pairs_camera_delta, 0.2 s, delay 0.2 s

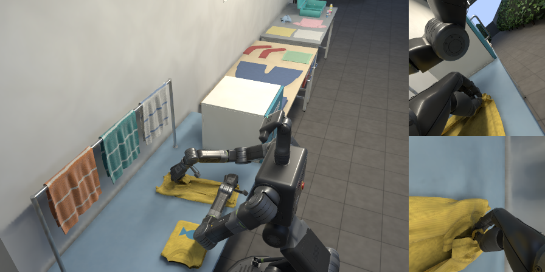R -142 252 2039, 6 44 90, -89 44 -15, 0, tips 12 54 118, 22 58 126, 4 61 128, -13 50 122, -28 51 109. L 176 286 2028, 14 45 88, -24 88 -41, 0, tips 16 -46 122, 21 -59 126, 3 -53 124, -13 -50 121, -28 -51 109. Base. Camera 1439, -2 -82 -58

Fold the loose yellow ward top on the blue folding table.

R: position x=+0 y=+6 z=+0 rotation rx=+0.7 ry=+0.1 rz=+0.1 thumb thumb_x=+8 thumb_y=+25 thumb_z=-16 index index_x=-3 index_y=-27 index_z=-13 middle middle_x=+1 middle_y=-18 middle_z=-9 ring ring_x=+0 ring_y=-1 ring_z=+0 little little_x=+0 little_y=+0 little_z=+0 | L: position x=-1 y=+3 z=-1 rotation rx=+1.1 ry=+0.2 rz=-0.3 thumb thumb_x=+5 thumb_y=-33 thumb_z=-22 index index_x=-1 index_y=+29 index_z=-14 middle middle_x=+2 middle_y=+9 middle_z=-5 ring ring_x=+0 ring_y=+0 ring_z=+0 little little_x=+0 little_y=+0 little_z=+0 | base forward=+0 left=+0 turn_left=+0.0
